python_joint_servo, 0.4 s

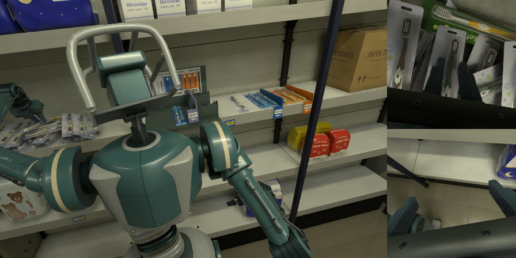R joints -55 17 27 123 63 -45 131, 223 -356 791, 60 23 -77, 35 -94 0, 110. L joints 119 65 -99 66 -88 80 4, 568 522 1224, 51 2 -86, 6 -100 2, 22. Torso joints 450. Base. Camera -453 -72 1595, 87 -13 -48, -19 -98 -9
right.servo_j([-0.957, 0.300, 0.480, 2.138, 1.104, -0.778, 2.287])
right.gripper.move(0.110)
left.servo_j([2.075, 1.138, -1.722, 1.155, -1.527, 1.398, 0.077])
left.gripper.move(0.022)
torso.move(0.450)
base.move(0.000, 0.000, 0.000)

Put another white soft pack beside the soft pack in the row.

left.gripper.move(0.014)
